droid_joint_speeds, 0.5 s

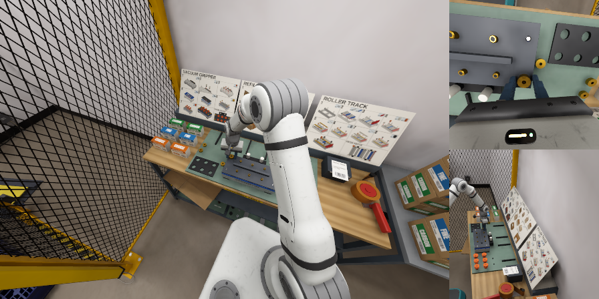R joints -44 43 102 0 35 28, 452 377 878, 0 0 -100, -28 96 0, 35. Torso joints 549. Base. Camera -9 184 1573, 55 28 -79, 46 -89 0

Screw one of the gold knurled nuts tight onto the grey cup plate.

[0.00, 0.00, 0.01, -0.01, -0.01, -1.96, 0.68, 0.000, 0.000, 0.000, 0.000]
